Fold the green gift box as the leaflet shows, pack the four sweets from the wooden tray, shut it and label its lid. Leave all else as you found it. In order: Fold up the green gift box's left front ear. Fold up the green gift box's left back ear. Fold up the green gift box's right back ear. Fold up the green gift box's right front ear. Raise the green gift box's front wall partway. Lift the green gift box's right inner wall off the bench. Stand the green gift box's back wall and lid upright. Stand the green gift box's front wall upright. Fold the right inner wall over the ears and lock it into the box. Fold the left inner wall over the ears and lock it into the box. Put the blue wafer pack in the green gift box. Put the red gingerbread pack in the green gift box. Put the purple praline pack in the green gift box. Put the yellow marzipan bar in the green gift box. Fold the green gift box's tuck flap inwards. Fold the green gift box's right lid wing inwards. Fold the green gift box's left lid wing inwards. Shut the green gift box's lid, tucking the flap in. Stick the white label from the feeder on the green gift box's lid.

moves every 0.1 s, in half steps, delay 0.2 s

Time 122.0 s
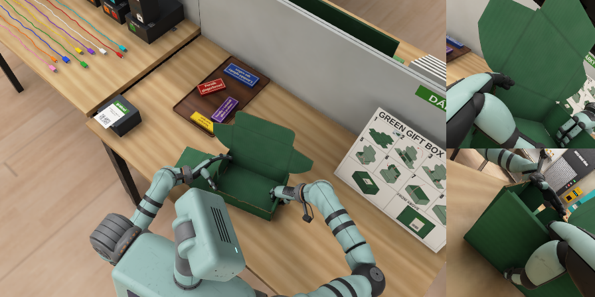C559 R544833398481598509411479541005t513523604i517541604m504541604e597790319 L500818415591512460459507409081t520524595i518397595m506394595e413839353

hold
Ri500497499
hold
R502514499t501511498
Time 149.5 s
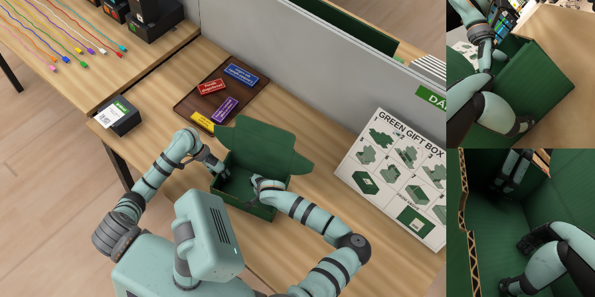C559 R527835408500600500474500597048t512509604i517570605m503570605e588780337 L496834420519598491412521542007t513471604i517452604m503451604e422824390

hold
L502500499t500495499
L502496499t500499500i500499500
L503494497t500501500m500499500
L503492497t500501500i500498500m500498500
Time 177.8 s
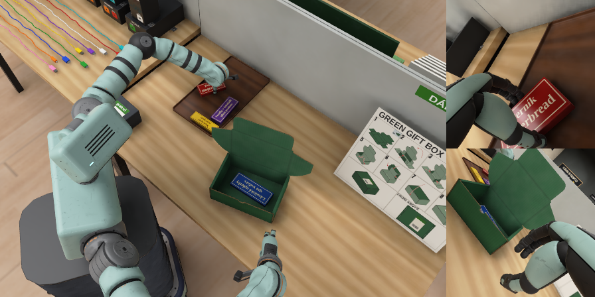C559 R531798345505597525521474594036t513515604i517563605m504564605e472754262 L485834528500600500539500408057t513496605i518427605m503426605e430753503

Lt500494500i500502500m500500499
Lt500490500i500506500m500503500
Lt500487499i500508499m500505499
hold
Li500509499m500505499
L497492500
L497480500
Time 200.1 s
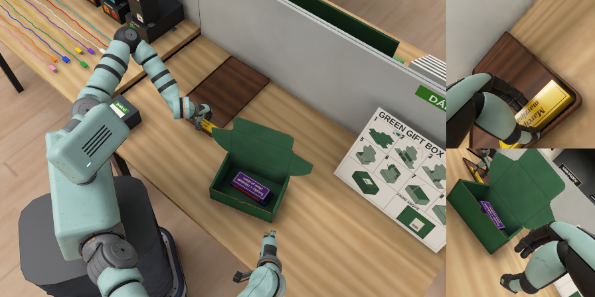C559 R530798344505597525521474594036t513515604i517563605m504564605e472754262 L479833483500600499438499421034t511487605i518441606m504441606e418750507

Lt502485498i499507498m500504499
L498506504
L498496504
L497480503
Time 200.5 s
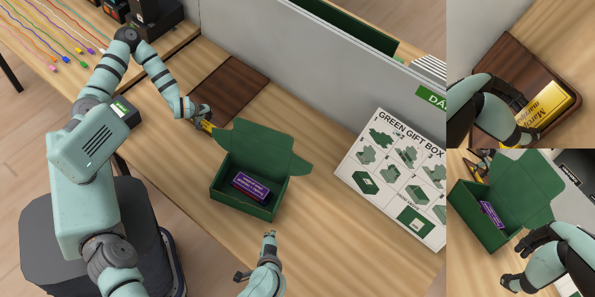C559 R530798344505597525521474594036t513515604i517563605m504564605e472754262 L479834483499600499438499421032t511487604i518443605m504442605e418750507

L494448490m500504499
L486420472500502500500t502487498i500508498m500504499
L475418456497506505500t501494499m500503500
L463430445491508511500t500504502i501494502m500497501
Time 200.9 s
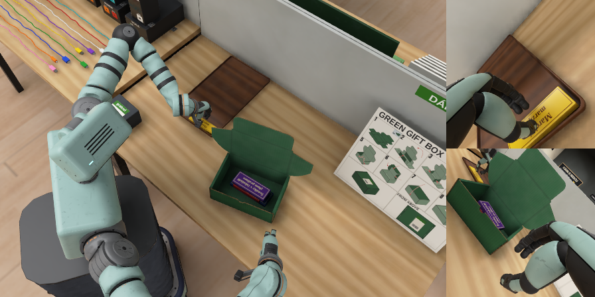C559 R531798345505597525521475594036t513515604i517563605m504564605e472754262 L479826481500600500438500421016t513475603i517449603m504446604e416748508

L469456455489508512500
hold
hold
L498498501
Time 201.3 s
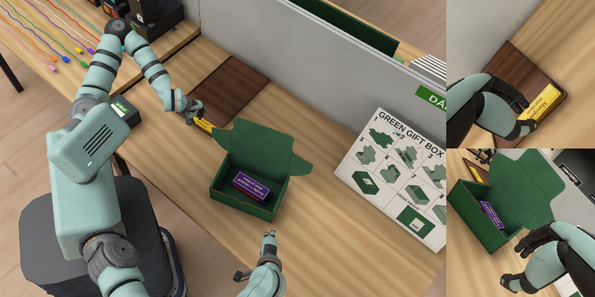C559 R530798344505597525521474594036t513515604i517563605m504564605e472754262 L473814472494600494434492425020t513477604i518445605m504444605e412740507

hold
L498498501t500502500i500498500m500498500
L503512513503498497500t500507500i500492500m500493500
L511530525505498496500t500513500i500487500m500488500
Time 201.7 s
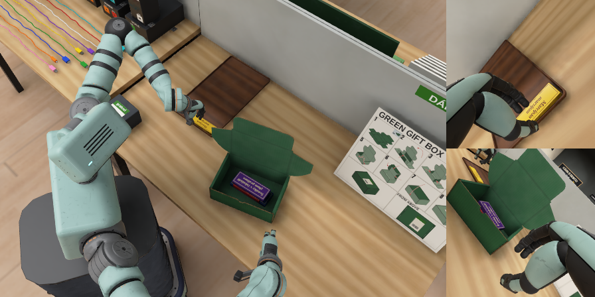C559 R531798345505597525521474594036t513515604i517563605m504564605e472754262 L473815472493600494434491425022t513478605i518444605m504443605e412740507

L513538531505496493500t500513500i500487500m500487500
L512538532505496493500
L511536531505496493500m500496500
L511534528505496493500
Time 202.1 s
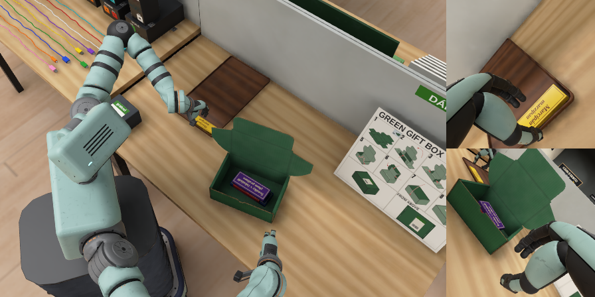C559 R531798345505597525521474594036t513515604i517563605m504564605e472754262 L476821477497600497436496423047t513490605i518431605m503431605e413743508

L509530519
L504524510
L501520504502500499500
L500516500
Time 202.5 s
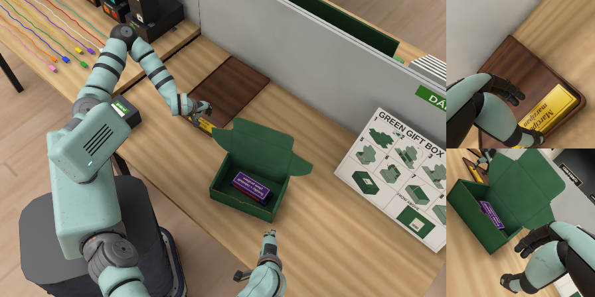C559 R531798345505597525521474594036t513515604i517563605m504564605e472754262 L478830483500600500437499422052t513493605i518429605m503428605e415749508

L497514500
L498510501
L502504506
L505500509
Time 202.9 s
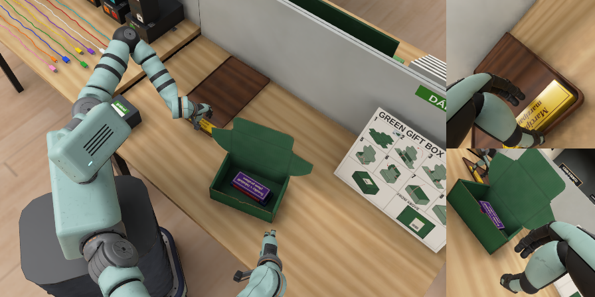C559 R531798345505597525521474594036t513515604i517563605m504564605e472754262 L479833483500600500437500422052t513493605i518429605m503428605e416751508

L508500512
L509502513
L509504513
L509506513t500496500
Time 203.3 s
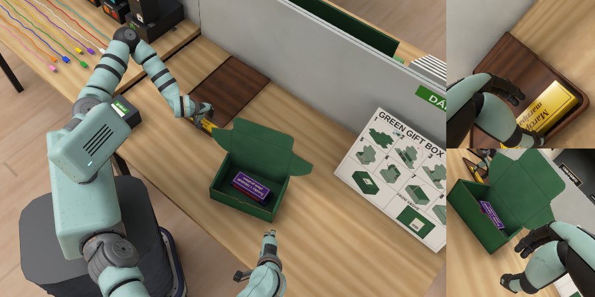C559 R530798344505597525521474594036t513515604i517563605m504564605e472754262 L480834485500600500438500422055t513496604i518429605m503428605e416751508

L506504510t500494500
Lt501490500
Lt501488500
Lt501487500
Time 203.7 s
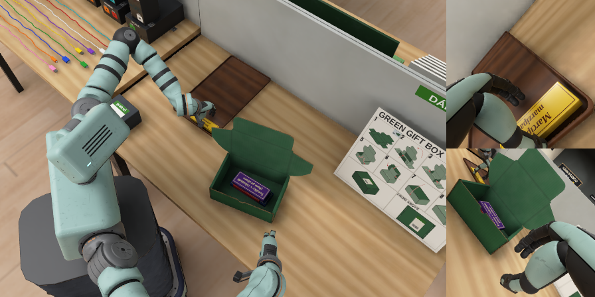C559 R530798344505597525521474594036t513515604i517563605m504564605e472754262 L482834486499600499437499422060t512501604i518429605m503428605e416751508

Lt501485500
L500498506t501484500
L498492504t501482499
L504492507t501482499
L509492513t502481499
L514494517t503480499
L518496521t504477499
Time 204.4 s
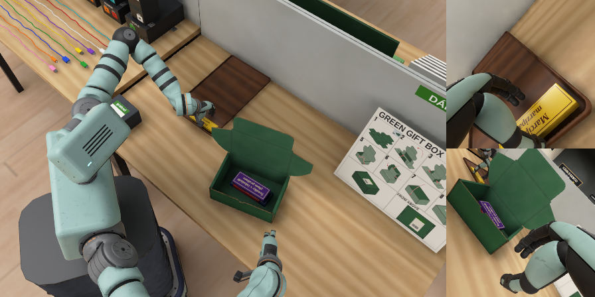C559 R530798344505597525521474594036t513515604i517563605m504564605e472754262 L481834487499600499437499422058t511499604i518429605m503428605e416751508

L518502521t505474498
L517506520t506470498
L516504518t507467497
Lt508463496
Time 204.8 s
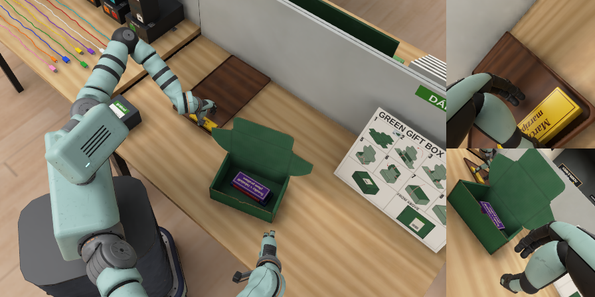C559 R530798344505597525521474594036t513515604i517563605m504564605e472754262 L482834488499600499437499422065t509506603i518429605m503428605e416752508

Lt509461495
Lt509460495
Lt509459494
Lt509459494
Lt510459494
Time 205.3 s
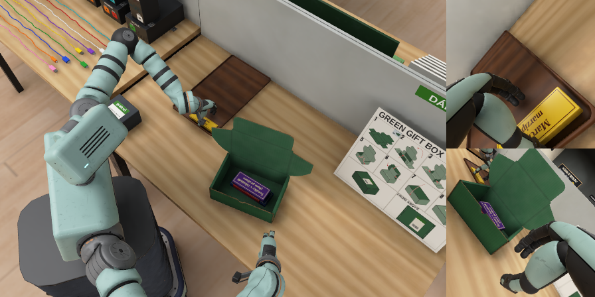C559 R530798344506597525521474594036t513515604i517563605m504564605e473754263 L482835488499600499437498422065t509505604i518429605m503428605e416752508

Lt510458494
Lt510457493
hold
Lt510456493
Lt511455493
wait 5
Lt511455493
hold
hold
hold
hold
Lt512455493
hold
hold
L504498499e506496498
L491494484e507492496
L491496484
L495494491
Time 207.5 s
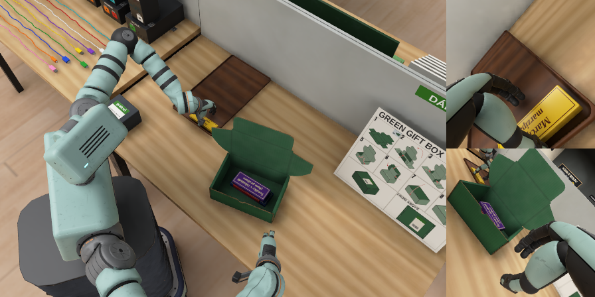C559 R530798344506597525521474594036t513515604i517563605m504564605e473754263 L481834487499600499437498422058t513499604i518429605m503428605e417750508

L500484497t507469493
L501476502t505472493
L502480506t503474494
Lt502477495
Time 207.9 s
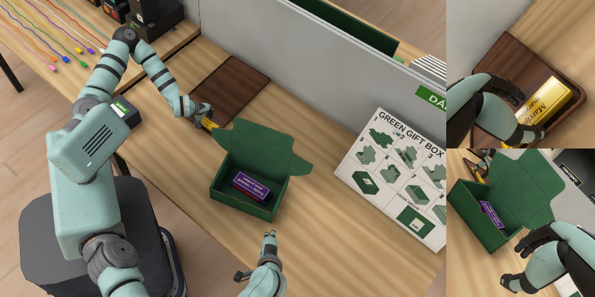C559 R531798344505597525521474594036t513515604i517563605m504564605e472754263 L479833484499600499437499422048t517489605i518429605m503428605e416750508

Lt502478495
Lt501480496
Lt501481496
Lt501482497
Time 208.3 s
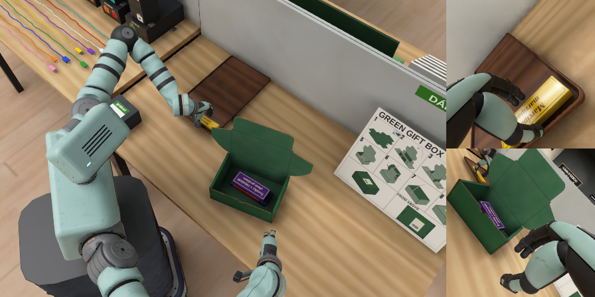C559 R530798344505597525521474594036t513515604i517563605m504564605e472754262 L479831484500600500437499422047t516488605i518429605m503428605e416749508

Lt501483497
Lt502484498
Lt502485498
Lt502486498
Lt502487498
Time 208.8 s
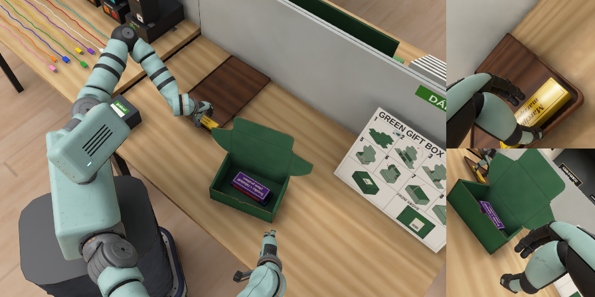C559 R530798344505597525521474594036t513515604i517563605m504564605e472754262 L479831484500600500437500422048t514489605i518429605m503428605e416749508

Lt501488498
L504496507i500501500m500501500
L507496515502498499500t501488499
L511498519502496499500t502488499
L511502519t502486499
L513504518
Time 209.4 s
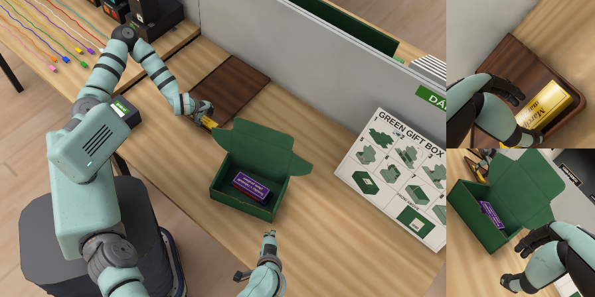C559 R530798344505597525521474594036t513515604i517563605m504564605e472754262 L480831486500600500438500421053t512495605i518429605m503429605e416749508

L510504515t500503500
L507502515t499508500
L507504515t499509500
L506508513t499508500
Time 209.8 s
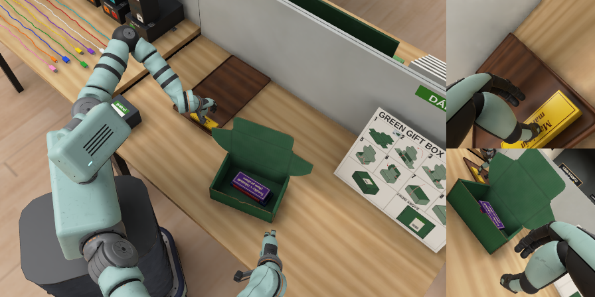C559 R531798344505597525521474594036t513515604i517563605m504564605e472754262 L483832489500600500439500421044t514486604i518429605m503429605e416750508

L505514512t499506500
L504518510
hold
Lt499498501
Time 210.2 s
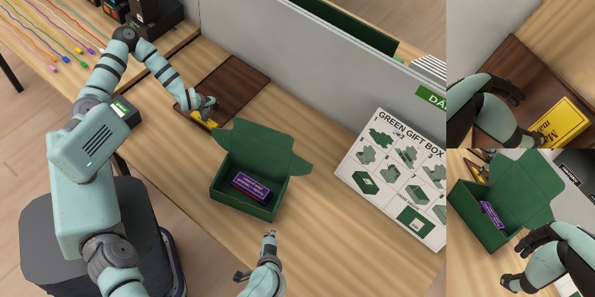C559 R530798344505597525521474594036t513515604i517563605m504564605e472754262 L485832491500600500439500421053t513495604i518429605m503429605e416750508

Lt499497501
Lt499496501
L495514504t499495501
L494502502t499494501
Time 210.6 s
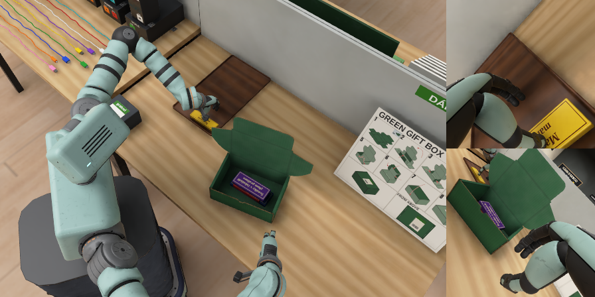C559 R530798344505597525521474594036t513515604i517563605m504564605e472754262 L485832492499600499439498421055t513497604i518429605m503429605e416750508

L496490501t499493501
L497478503t498493500
L496472501t500497500
L496480498t501501499
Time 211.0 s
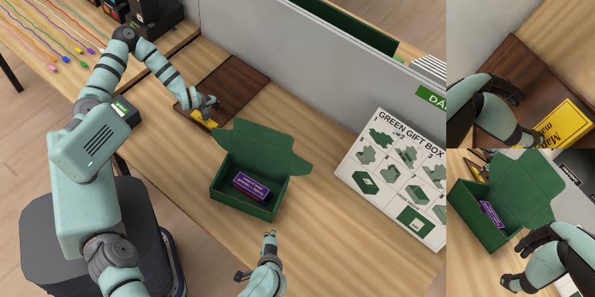C559 R531798345505597525521474594036t513515604i517563605m504564605e472754262 L485831492499600499439499421050t512492605i518429605m503429605e416750508

hold
hold
Lt500501500
hold
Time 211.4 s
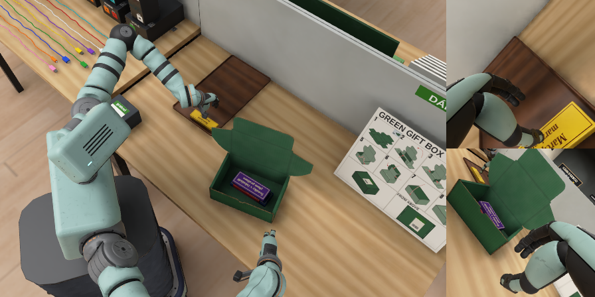C559 R530798344505597525521474594036t513515604i517563605m504564605e472754262 L485828492500600500439500421050t513491604i518429605m503429605e414748508

hold
L487502488
L472508474
L473516475
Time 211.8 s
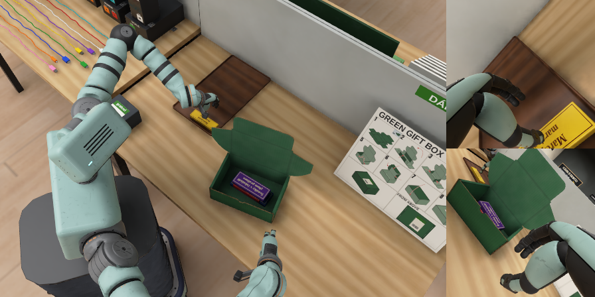C559 R531798345505597525521474594036t513515604i517563605m504564605e472753262 L484829491500600500439500421050t513492604i518429605m503429605e414748508

L484520485
L493522492
L496518498
L497510500
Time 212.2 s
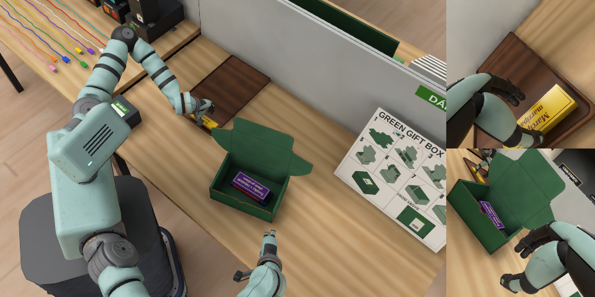C559 R530798344505597525521474594036t513515604i517563605m504564605e472754262 L481833487500600501439501421050t513492604i518429605m503429605e415750508

hold
L497498500
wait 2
Lt500501500
Lt500496500i500504500m500504500
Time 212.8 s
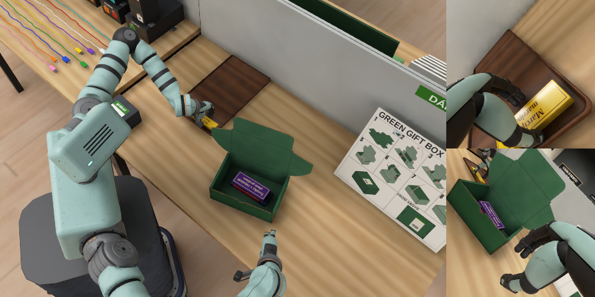C559 R531798344505597525521474594036t513515604i517563605m504564605e472754262 L480835487500600500439500421050t513491604i518429605m503429605e416752508

L500500500t500490500i500510500m500509500
Lt500488500i500512500m500512500
L498498501t500495500i500505500m500505500
Lt500496500i500502500
Lt500492498i499504499m500500499
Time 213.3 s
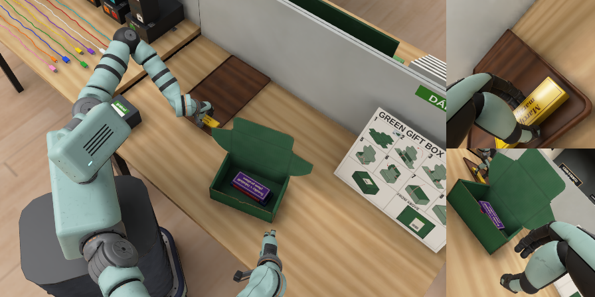C559 R531798345505597525521474594036t513515604i517563605m504564605e472754262 L481835487500600500439500421033t513484605i518438606m503438605e416752508

Lt501488497i499507498m500502499
Lt501489498m500503499
L499494498t501489498i500509498m500506499
L499484498
L496464495m500505499
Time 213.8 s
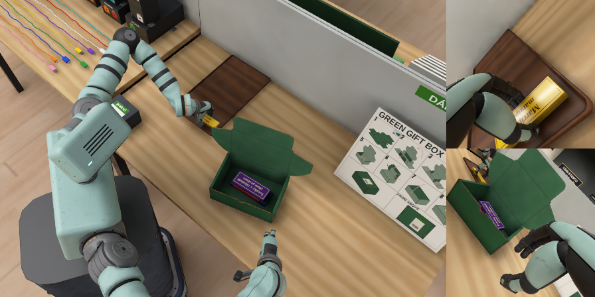C559 R531798345505597525521474594036t513515604i517563605m504564605e472754262 L480835487500600500439500421032t513482604i517438605m503437605e416752508

L491434481t501488498m500504499e489466499
L483416465497502503500e485456495
L470420450492506507500e482458494
L458436436488512513500
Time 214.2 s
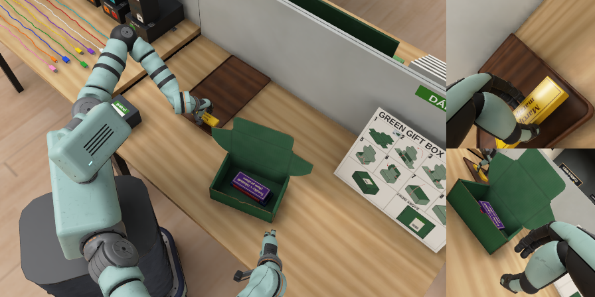C559 R531798345505597525521474594036t513515604i517563605m504564605e472754262 L480827485500600500439501421032t513483604i518439605m503438605e414748508

L454454426484514519500
L455466417482516519500
L464476410482516519500
L474480403483516520500
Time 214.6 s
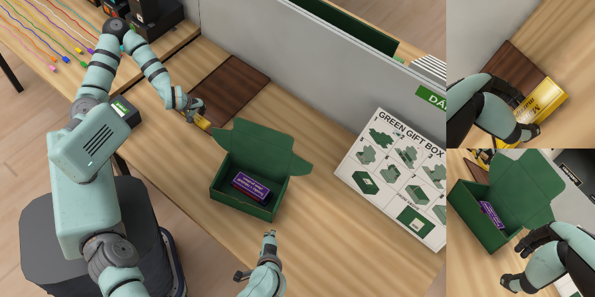C559 R530798344505597525521474594036t513515604i517563605m504564605e472754262 L472814472492599492433489426032t513483604i518439605m503438605e410740507

L483484401483514520500
L487488400483514517500
L488488397482514516500
L488488410486512515500
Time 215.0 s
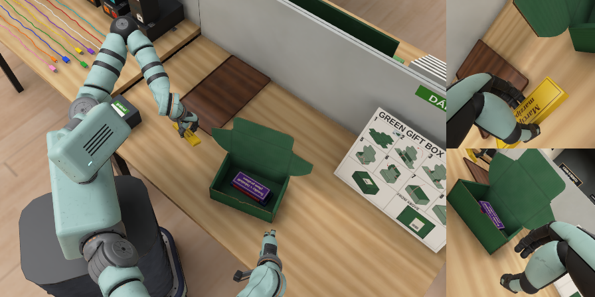C559 R531798345505597525521474594036t513515604i517563605m504564605e472754262 L466809451477596482428471437032t513483604i518439605m503438605e420736503

L492492448492506509500
hold
L497498500497500500500
hold
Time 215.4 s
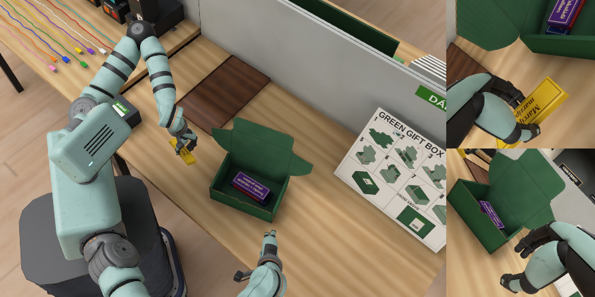C559 R531798344505597525521474594036t513515604i517563605m504564605e472754262 L464808433466591476427459446032t513483604i518439605m503438605e433734496

L510498496
L545496479503496495500
L579496463508492491500
L590498457511490491500
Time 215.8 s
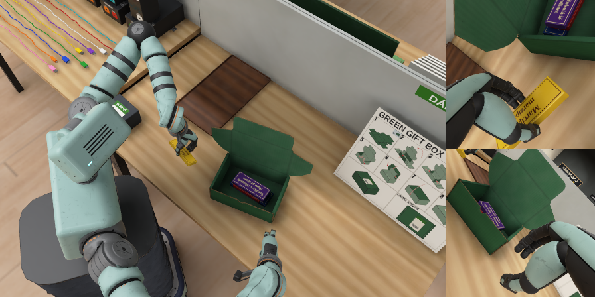C559 R530798345505597525521474594036t513515604i517563605m504564605e472754262 L465808433466591475427458446032t513483604i518439605m503438605e434734496

L591498456509490489500
L590496457508490488500
L588496458508490488500
L589496460508490488500
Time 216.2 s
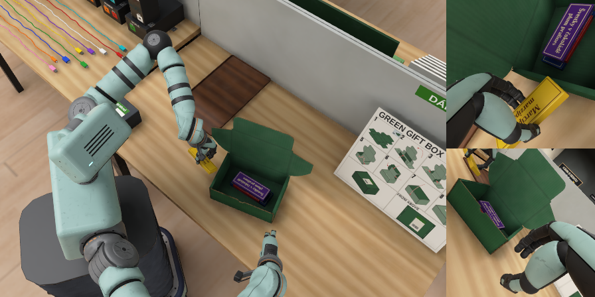C559 R531798344505597525521474594036t513515604i517563605m504564605e472754262 L484808424473594479428466439032t513483604i518439605m503438605e448733483

L591496458509490489500
L591496458509490489500
L584502462509488487500
L563514475514486483500
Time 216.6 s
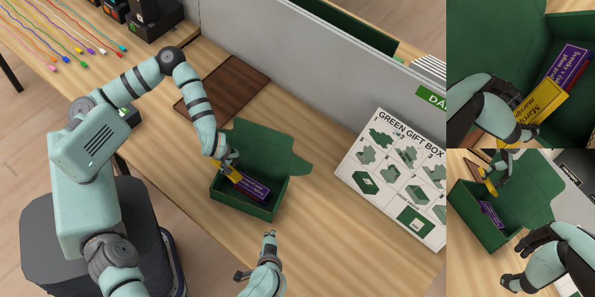C559 R531798344505597525521474594036t513515604i517563605m504564605e472753262 L505808415481597484431476432032t513483604i518439605m503438605e460734466

L541528489517482480500
L523544499517482480500
L511552504513486484500
L504548505508492491500
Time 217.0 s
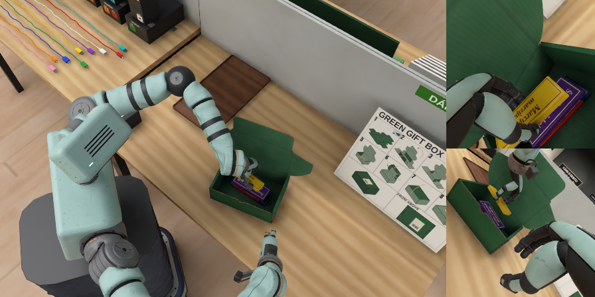C559 R531798344505597525521474594036t513515604i517563605m504564605e472753262 L520812409492599493438490423032t513483604i518439605m503438605e466738451

L500538503
L496518501
hold
hold
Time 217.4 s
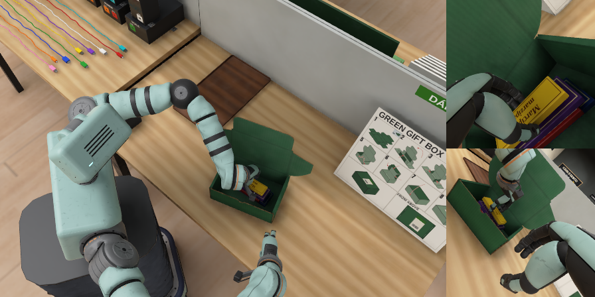C559 R531798344505597525521474594036t513515604i517563605m504564605e472753262 L522822410500600500443500418032t513483604i518439605m503438605e468744445

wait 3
L497496503
hold
L497496503
hold
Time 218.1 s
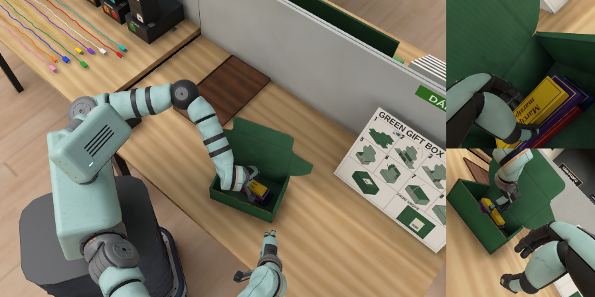C559 R531798344505597525521474594036t513515604i517563605m504564605e472753262 L522823410500600500443500418032t513483604i518439605m503438605e469745445

hold
R504484517506506510500 Lt500492498i500505499m500503499
R510470533514512522500 Lt500498500i500501500m500501500
R513466542517514525500 Lt500501500i500499500m500499500
R513466542517516525500 L496490501t500501500i500498500m500498500
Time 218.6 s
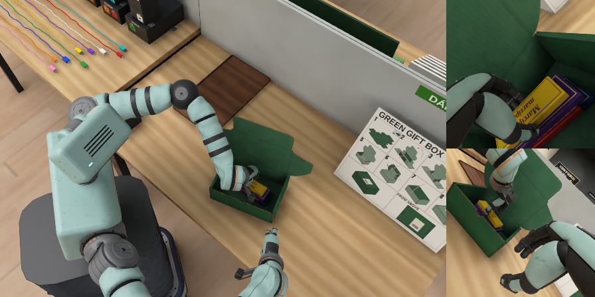C559 R531796347501596528525473593036t513515604i517563605m504564605e473754263 L522823410500600500443500418032t513483604i518439605m503438605e469745445

R511466541517516525500 L489450494t500502500i500498500m500498500
R511466538518514524500 L480412489500502500500t500502500i500497500m500497500
R510466539518514524500 L463416497503512495500t500507500i500493500m500493500
R510466539517516525500 L451438511508524491500t500511500i500488500m500488500
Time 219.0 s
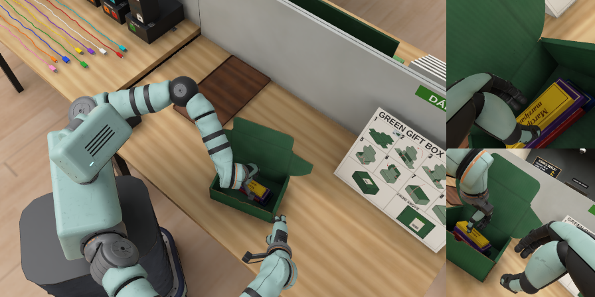C559 R535788357484589543543468584036t513515604i517563605m504564605e480757268 L520813409500600499442500419037t513486605i518436605m503436605e467737445

R511466541517516525500e525520523 L449458518509532489500t500516500i500484500m500485500
R513468542518514524500e521526521 L450472522509534489500t500517500i500483500m500483500
R513468539518514524500e524524524 L452478523509532489500t500515499m500485500
R510466539517516525500e520522523 L453478522511532488500i500492499
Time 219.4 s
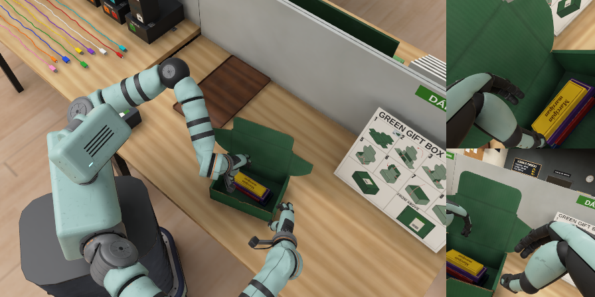C559 R537782365474580554557467575036t513515604i517563605m504564605e484759272 L511804411508600504428509431064t512498605i518422605m503423605e462729452

R510470539517516525500e521522524 L450480522512534490500
R510466539518516524500e518512524 L455478521511532491500
R510468539518516524500 L472486514506518495500e488504532
R510468539517514525500 L488494505502506499500e498508513
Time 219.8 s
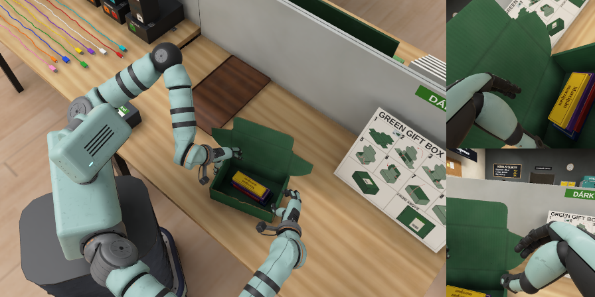C559 R540774375466564569573472562036t513515604i517563605m504564605e489763277 L500799417520598509413522455081t512510603i518412605m503410605e455723464

R511470541517514525500
R511468541518516524500
R509468537517516525500
R506470537515514524500
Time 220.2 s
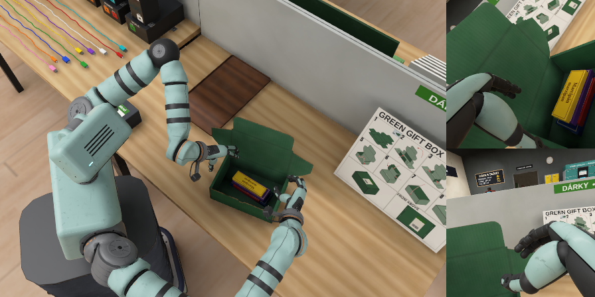C559 R543768384463547580584480550036t513515604i517563605m504564605e492763282 L499799417520597509412522458081t512510603i518412605m503410605e455723466

R503480524509508513500
hold
hold
hold
